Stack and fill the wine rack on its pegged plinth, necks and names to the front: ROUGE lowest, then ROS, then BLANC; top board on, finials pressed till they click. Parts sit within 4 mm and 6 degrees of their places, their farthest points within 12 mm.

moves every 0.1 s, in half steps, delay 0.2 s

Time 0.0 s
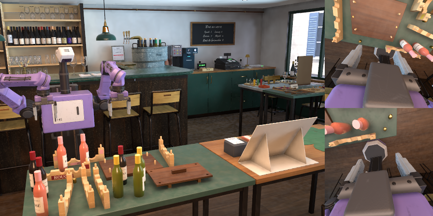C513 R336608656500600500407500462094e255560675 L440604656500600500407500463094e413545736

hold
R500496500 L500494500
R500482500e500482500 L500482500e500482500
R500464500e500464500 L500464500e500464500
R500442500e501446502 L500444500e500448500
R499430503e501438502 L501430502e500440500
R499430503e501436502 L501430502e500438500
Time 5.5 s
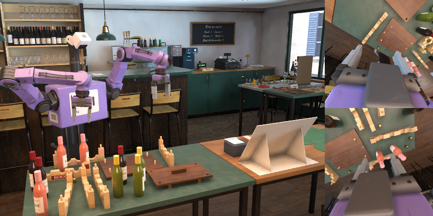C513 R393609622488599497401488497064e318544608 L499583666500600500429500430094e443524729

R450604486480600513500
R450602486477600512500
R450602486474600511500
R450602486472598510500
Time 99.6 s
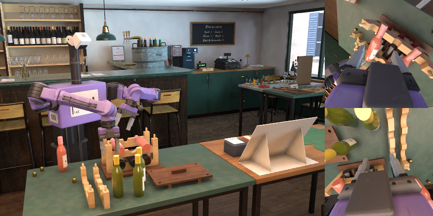C513 R433640586503600492406500465061e351564601 L436626656461587471562549562080e486595749

R456568433509502504500 L347544482527422560500e490544467
R467550449506500503500 L349544483528424562500e485550463
R480530470 L348542484531426565500e481554456
L349544486532428567500e476562454
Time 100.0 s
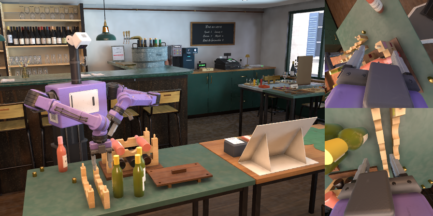C513 R426652574501600499406500466061e349571598 L414633653450578463516551585080e485601745

L349544486535432567500e466574448
L350544485538436568500e457586448
L356540487537442567500e447594451
L367536488535448563500e440596459
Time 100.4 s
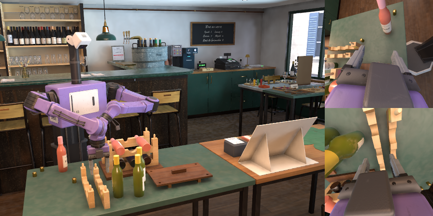C513 R425653572500600499406500466061e349572598 L392639651440567455470533590080e481611737

L393528490528458551500e445584472
L421520491522470538500
L453512495515482524500
hold
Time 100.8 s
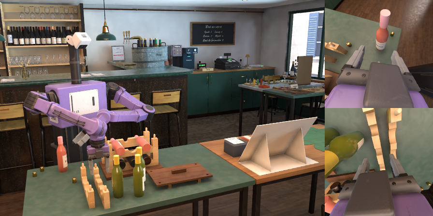C513 R425653572500600499406500466061e349572598 L374644649434557451444506582080e473623732

L490502498503496505500
hold
hold
L500500500
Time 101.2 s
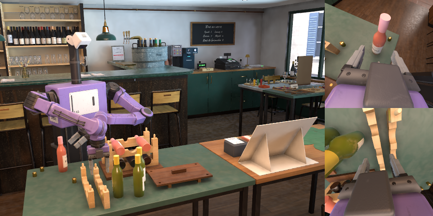C513 R425653572500600499406500466061e349572598 L371645649433555450440500580080e471626731

L500502500
L493508495
L485518488
L468532478
L457546468
L446558461e449540463
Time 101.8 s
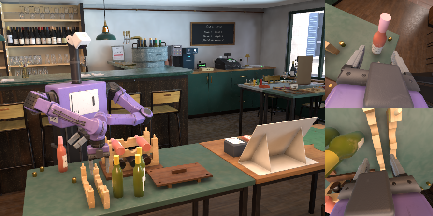C513 R425653572500600499406500466061e349572598 L370646648433554450440500580080e470627730

L444562457e442544462
L444560457e441540465
L448556461
L454548468
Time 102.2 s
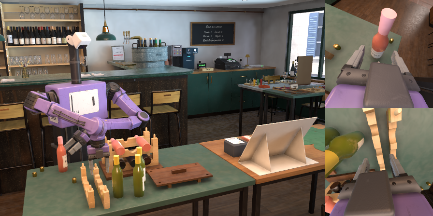C513 R425653572500600499406500466061e349572598 L363654642433555450440500580080e462633724

L463540472
L471532479
L479524486
L486514491
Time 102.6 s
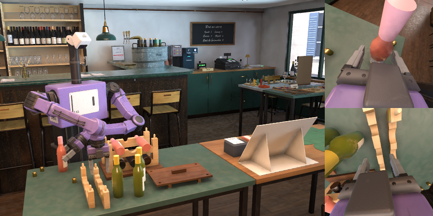C513 R425653572500600499406500466061e349572598 L356662637433554450440500580080e455636720

hold
hold
hold
hold
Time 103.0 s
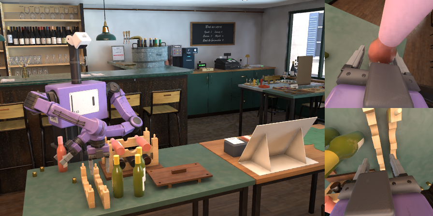C513 R425653572500600499406500466061e349572598 L354664635433554450440500580080e454637719

L500500500500500500460
L500500500500500500460
L500500500500500500460
L500500500500500500490
L500490500500500500490
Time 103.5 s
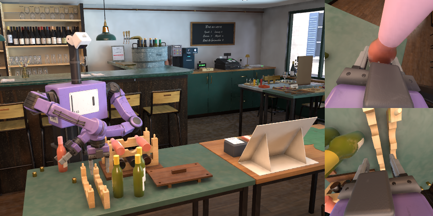C513 R425653572500600499406500466061e349572598 L354664635433554450440500580054e454637719

L500474500500500500490
L500446500e508488489
L500410500e512476480
L501394502e514470475
L501400502
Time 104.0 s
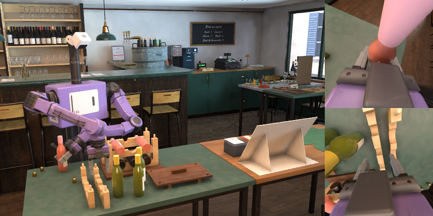C513 R425653572500600499406500466061e349572598 L354660635433555450440500580054e454635717

L501426502
hold
L499478503
hold
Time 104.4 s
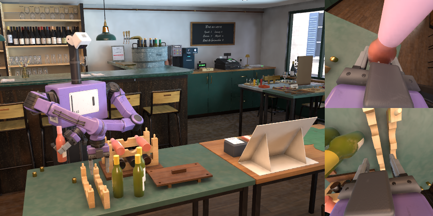C513 R425653572500600499406500466061e349572598 L354647635433555450440500580054e456631714

hold
hold
hold
L512490501495502494500
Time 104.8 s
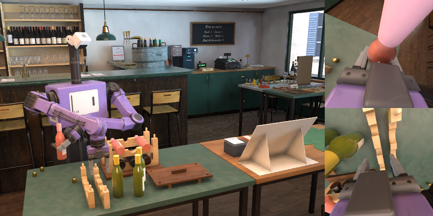C513 R425653572500600499406500466061e349572598 L354645636433555450440500580054e456631714

L527480500490506485500
L553462502479512468500e539452493
L578446502471520452500e554428492
L602430501463526438500
L618418502460532426500
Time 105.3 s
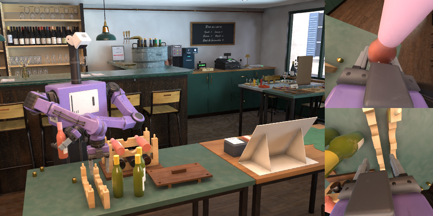C513 R425653572500600499406500466061e349572598 L358642636436557449443510582054e461626713

L630418503460538419500e573370507
L639422503462540414500e566374518
L646438503467544414500e561388536
L653454504470546412500e554410548
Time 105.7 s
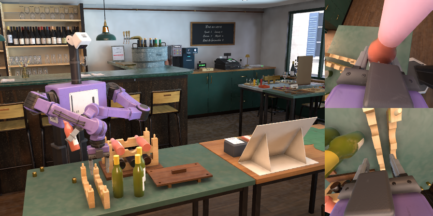C513 R425653572500600499406500466061e349572598 L375632636450567445466543584054e471608713

L660474505476548414500
L667486506479550412500
L669496505484552412500
L672504506490552411500e532462567
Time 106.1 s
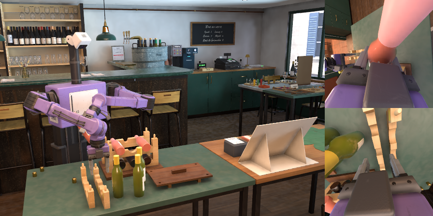C513 R425653572500600499406500466061e349572598 L397625636469576443509562578054e479596721

L670512507495554412500e527474565
L668522507500554412500e519488558
L667532506505556414500e518492556
L663540506508554415500e512502550
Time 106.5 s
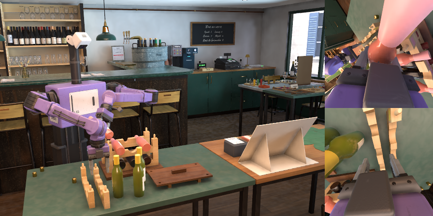C513 R425653572500600499406500466061e349572598 L421626637489582444555552565054e483591731

Re499508498 L650546508511550422500
L630546507512544433500
L596540507512532449500
L565530504509522466500
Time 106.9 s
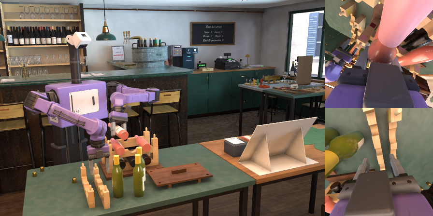C513 R425653572500600499406500465061e349573598 L445632637510584447586520547054e485592738

L536518504506512481500
hold
hold
hold
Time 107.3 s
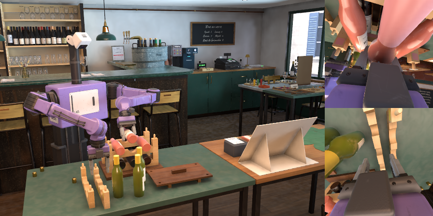C513 R425653572500600499406500466061e349573598 L455637638519584449593501536054e486593740

hold
hold
R500512500502500499489 L498506501
R500526500 L498516501499500498500
R501550502 L498532501
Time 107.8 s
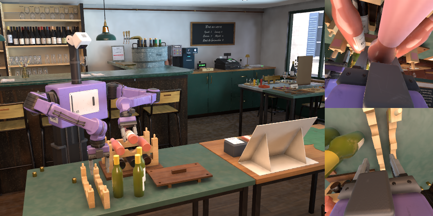C513 R425653572500600499406500466061e349573598 L456637638519584449593500536054e486593740

R499572503500498500500 L498542501
R499586503 L498550501
R498590501500498500500 L499550503
R498582501 L499544503
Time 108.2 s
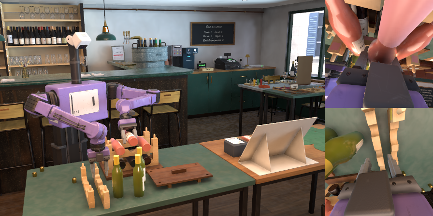C513 R425661572500600500406500465050e350578598 L455642638520584449593500536054e485595740

R498570501 L499536503
R500552500 L499526503
R500536500 L498518501
hold
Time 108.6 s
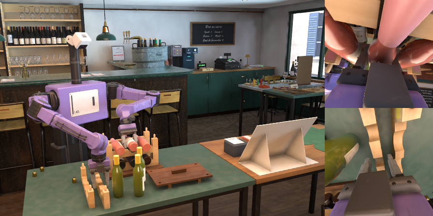C513 R425673572500600500406500465050e352584598 L456649638520584449593500536054e485598740

L500502500
hold
hold
L498500501500500500510
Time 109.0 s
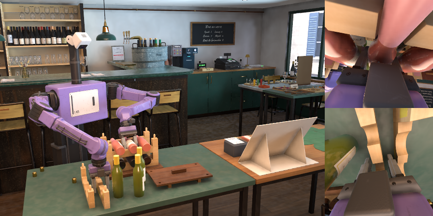C513 R425676572500600500406500465050e353586598 L456651638520584449593500536054e485598740

L498500501500500500506
hold
hold
R500502500 L500500500
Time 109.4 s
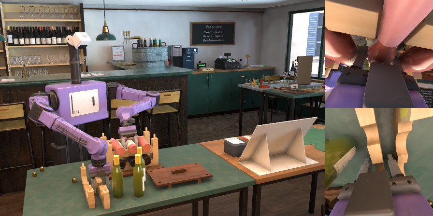C513 R425676572500600500406500465050e353586598 L455651638520584449593500536060e485598740

L500488500e500500500
L500474500e502496504
L500448500e503484501
L500430500499500498500
L495418498
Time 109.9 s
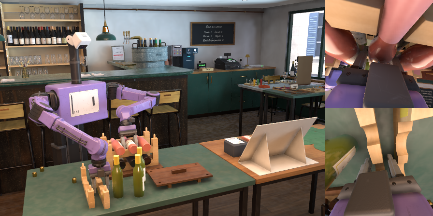C513 R425677572500600500406500465050e353586598 L455648638520584449593500536060e485598740

L484418495
L458434488e494468463
L431456480
L412482474
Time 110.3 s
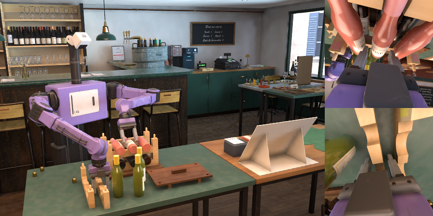C513 R425676572500600500406500465050e353586598 L454636638520583448593500536060e485592738

L409504473
L428530479e477512438
L452550486501500502500e485524463
L476564492e491536482
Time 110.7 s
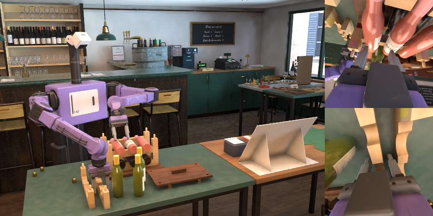C513 R425677572500600500406500465050e353586598 L441635634520583449593499536060e482590728

R501498502 L490568498e492540493
L496564500
L498556501
L500544500
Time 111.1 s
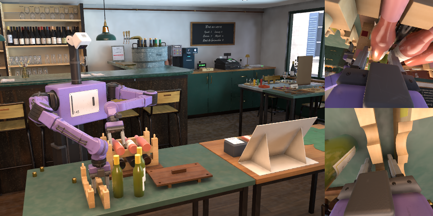C513 R425676572500600500406500465050e353586598 L438645633520584449593500536060e481595725

L500532500
L500518500
hold
hold
